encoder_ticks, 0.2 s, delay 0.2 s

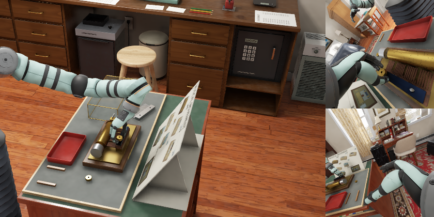R joints 14 54 2 136 -120 61 -125, 412 -135 1013, -5 91 -41, 99 1 -11, 81, tips 13 -10 103, 18 89 104, 3 90 105. L joints 48 51 -1 68 141 -144 -26, 518 398 901, 0 0 -100, 7 100 0, 28, tips 13 -19 105, 18 -60 105, 4 -60 105. Torso joints 209. Base. Camera 1328 -485 1894, -46 67 -58, 81 59 4
2211,2664,2071,3597,687,2746,626,81,13,-10,103,18,89,104,3,90,105,2596,2626,2035,2817,3654,411,1755,28,13,-19,105,18,-60,105,4,-60,105,209,0,0,2048

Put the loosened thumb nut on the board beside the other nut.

2213,2665,2073,3598,688,2748,628,81,13,-10,103,18,89,104,3,90,105,2595,2641,2017,2822,3651,447,1741,17,13,-24,105,18,-55,105,4,-56,105,208,0,0,2048
